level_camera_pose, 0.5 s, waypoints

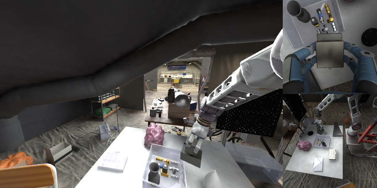R 287 393 460, -18 97 14, 59 -1 81, 53, tips 19 -34 146, 18 35 146, -18 35 146, -18 -35 146. Base. Camera 1336, 0 21 98, 100 0 0
R572598365482597514559499581053t500500500i500500500m500500500r500500500 B500500500

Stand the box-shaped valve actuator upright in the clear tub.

R539599347476597509532499595038t500526492i500463487m500462487r500537487
